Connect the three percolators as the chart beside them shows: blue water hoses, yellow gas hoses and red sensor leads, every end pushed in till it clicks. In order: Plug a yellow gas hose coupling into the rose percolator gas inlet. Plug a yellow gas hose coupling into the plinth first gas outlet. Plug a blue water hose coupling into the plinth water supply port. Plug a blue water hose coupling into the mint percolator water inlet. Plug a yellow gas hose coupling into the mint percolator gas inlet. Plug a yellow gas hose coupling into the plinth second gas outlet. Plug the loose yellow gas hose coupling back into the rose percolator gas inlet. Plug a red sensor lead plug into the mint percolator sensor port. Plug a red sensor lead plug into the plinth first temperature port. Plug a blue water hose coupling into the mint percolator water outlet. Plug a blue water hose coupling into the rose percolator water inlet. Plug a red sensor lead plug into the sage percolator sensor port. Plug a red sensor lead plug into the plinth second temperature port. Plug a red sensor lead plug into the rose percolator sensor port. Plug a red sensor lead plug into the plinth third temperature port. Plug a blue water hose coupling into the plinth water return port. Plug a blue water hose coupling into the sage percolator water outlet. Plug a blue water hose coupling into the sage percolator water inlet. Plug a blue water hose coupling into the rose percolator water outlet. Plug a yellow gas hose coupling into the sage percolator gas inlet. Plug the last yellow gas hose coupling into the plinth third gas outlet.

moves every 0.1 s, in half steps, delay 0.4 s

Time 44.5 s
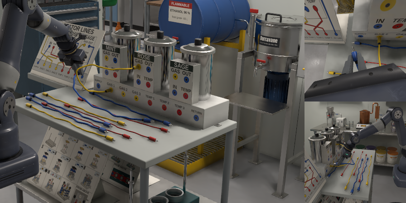C519 R422647776525585546589500454015e387557678

R508564504500512500500
R515564513
R519552517
R519530517
R513510511
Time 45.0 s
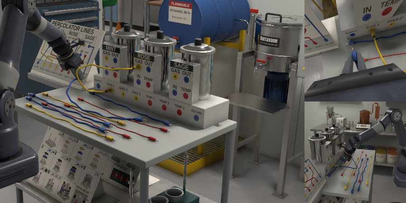C519 R423656776536585538574499433015e386562685

R506502504
hold
hold
hold
hold
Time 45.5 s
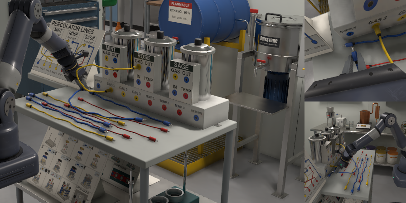C519 R427666780536585538573499432015e389567692

hold
hold
hold
hold
R510498505
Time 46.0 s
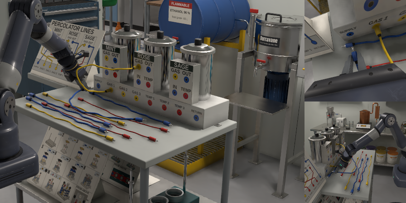C519 R427666780536585538573499432015e389567692

R521496517
R530498524
R532498528
R528498524
R523498519
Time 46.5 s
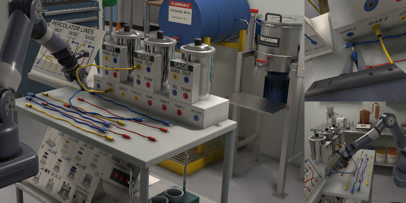C519 R429666781536585538573499432015e390568693

R517496515
R515498513502502500500
R517494513
R519496515
R517496515
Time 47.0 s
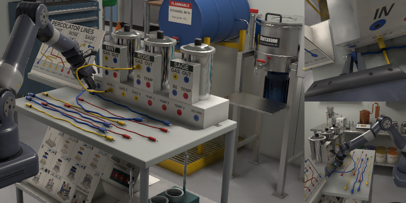C519 R436666788536585538573499432015e394573697

R517496515
R510496507
R508494504
R504494500
R502494496
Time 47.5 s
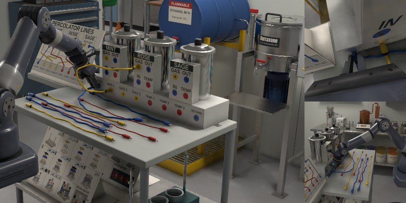C519 R438666791535586537573500431015e395576699

hold
hold
R500498496500500500500
hold
hold
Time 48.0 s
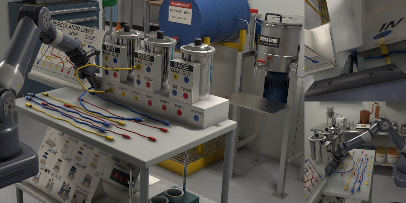C519 R438666791536585538573500432015e395575698

hold
R500498498
hold
hold
hold
R500498496500500500510
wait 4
R498490494
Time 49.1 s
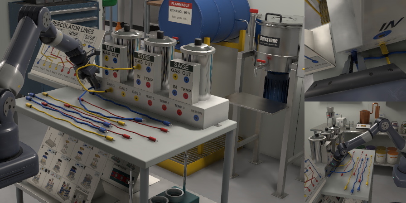C519 R438666791536585538573500432024e395575698

R493482488
R483466479502500500500
R474450469
R478432463500502500500
R490424461500506500500
R507420453500512500500
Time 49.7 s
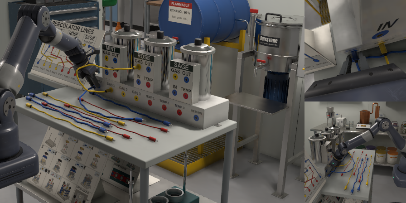C519 R437664790536585538573500432025e393572696

R529426444500518500500
R544430435500524500500
R552432429498526500500
R554434427498528500500
R552438427500528500500
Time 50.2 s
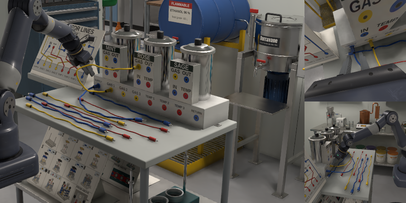C519 R434645779538585537569500427025e390560683

R554438425500528500500
R554444425500528500500
R557456422500528500500
R559474418500528498500
R563492416500528498500
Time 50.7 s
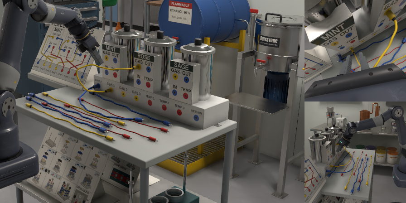C519 R448627760546585526548500412025e390553669

R563506412498528500500
R561522416500528500500
R559538418500530500500
R558550424500528500500
R556560431500528500500
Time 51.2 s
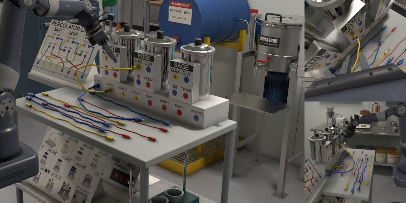C519 R463620741551585514526501403025e391550662

R552568437500528498500
R547578443498528498500
R539582456500526500500
R532592468500524500500
R519588481500516500500
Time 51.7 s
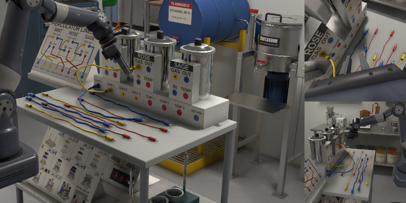C519 R481633718553585499497501400025e399552661

R509586489500508500500
R504570494500504498500
R500546498
R498524500
hold
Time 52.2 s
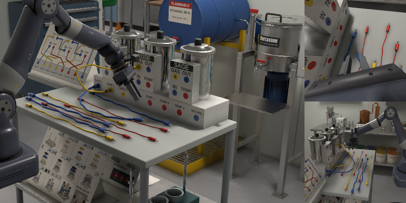C519 R490657709551585488476500403025e411560669

hold
R500500498500500500497
R498510498500498502500
R496518500500494502500
R498522500
